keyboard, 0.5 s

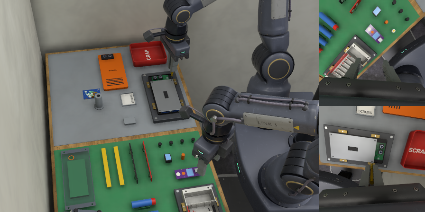R 85 979 1052, 0 100 0, -41 0 91, 7. L 169 948 658, 0 100 0, 64 0 77, 54. Base. Camera 1069, 3 74 67, 100 -4 0

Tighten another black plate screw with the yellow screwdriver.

R> w2 e64 x3
